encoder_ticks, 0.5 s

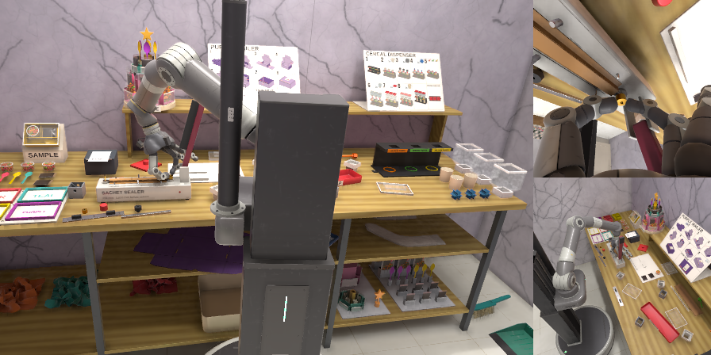R joints -71 53 -36 82 -6 81 46, 471 384 89, -5 -34 -94, 82 -55 15, 11, tips 0 -19 158, 30 125 157, 0 15 160, -30 124 157. Torso joints 733. Base. Camera -1008 150 739, 91 -8 -40, -6 -100 7
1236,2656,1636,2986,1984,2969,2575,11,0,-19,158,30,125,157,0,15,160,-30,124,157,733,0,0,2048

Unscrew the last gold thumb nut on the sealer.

1192,2541,1706,3173,1897,2639,2265,0,0,-10,153,30,110,169,0,1,152,-30,109,169,734,0,0,2048
